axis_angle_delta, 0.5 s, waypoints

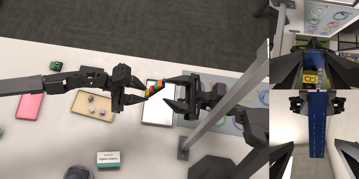R 290 -245 232, -8 87 48, -100 -6 -5, 60. L 279 -178 196, 11 -89 -44, 99 12 -1, 29. Camera -27 -196 938, 39 7 -92, 17 -99 0

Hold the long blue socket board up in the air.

right position: -0.3 1.4 0.3; rotation: -0.76 0.33 0.56 3.6
left position: 0.0 0.0 0.0; gripper: 1.9
